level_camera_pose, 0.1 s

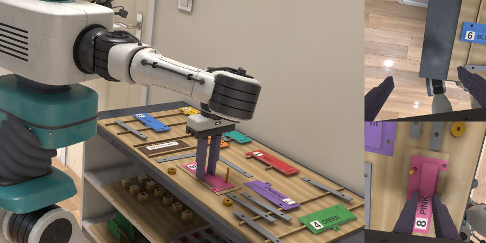R 127 573 1154, 2 100 1, -80 3 -60, 27. L -233 446 1586, 0 100 0, 79 0 -61, 128. Base. Camera 1399, 4 35 94, 99 -11 0
R532643538502600501420503440027 L442611646500600500579500439128 B500500500

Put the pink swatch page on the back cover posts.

R532643538502600501420503440042
